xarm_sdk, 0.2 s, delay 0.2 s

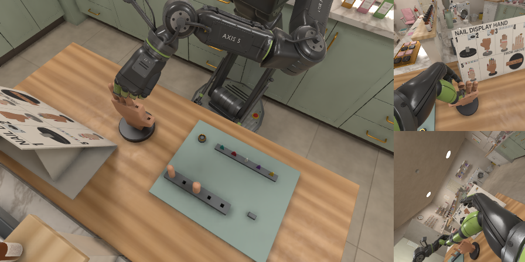R 522 -300 341, 32 93 17, 94 -33 5, 96, tips 15 -12 123, 21 106 124, 4 106 125, -13 107 122, -28 104 102. L 665 82 204, 14 -47 -87, -95 -30 0, 6, tips 15 -32 124, 16 -61 125, 6 -45 63, -10 -43 56, -22 -42 51. Base. Camera 806 459 643, -36 -33 -87, -69 72 1
right.set_servo_cartesian([521.6, -300.3, 340.9, 15.9, -79.6, -125.2])
right.set_gripper_position(850)
right.move_thumb(14.9, -12.0, 123.1)
right.move_index(21.1, 105.6, 124.2)
right.move_middle(3.9, 106.3, 125.3)
right.move_ring(-12.6, 106.7, 121.6)
right.move_little(-28.1, 104.4, 102.2)
left.set_servo_cartesian([665.4, 82.3, 203.7, 179.7, -29.4, -72.4])
left.set_gripper_position(51)
left.move_thumb(15.5, -32.1, 123.7)
left.move_index(15.8, -61.0, 124.9)
left.move_middle(6.5, -44.6, 62.9)
left.move_ring(-10.1, -43.3, 55.5)
left.move_little(-22.1, -42.2, 50.6)
base.move(0.0, 0.0, 0.0)

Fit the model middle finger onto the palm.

right.set_servo_cartesian([521.5, -300.1, 341.0, 15.8, -79.6, -125.1])
left.set_servo_cartesian([665.5, 82.8, 201.4, 179.7, -29.4, -72.3])
left.set_gripper_position(41)
left.move_thumb(15.7, -31.0, 123.7)
left.move_index(15.8, -62.0, 124.8)
left.move_middle(6.4, -44.6, 62.8)
left.move_ring(-10.2, -43.6, 55.4)
left.move_little(-21.5, -41.7, 50.9)
base.move(0.1, -0.1, 0.0)
